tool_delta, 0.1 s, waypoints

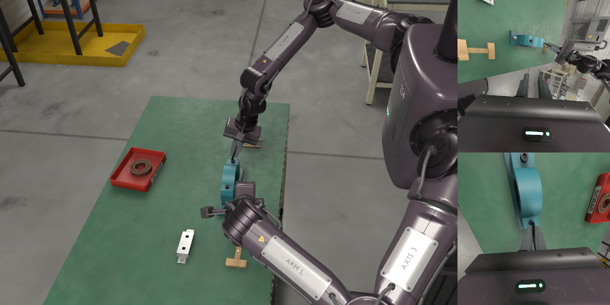R -19 953 1094, -29 96 5, -94 -29 15, 5. L 11 834 778, 3 58 81, 5 -81 58, 18. Base. Camera 1076, -3 66 75, 100 4 0

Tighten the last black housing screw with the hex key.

R499497503500500501495 L500500499 B500500500
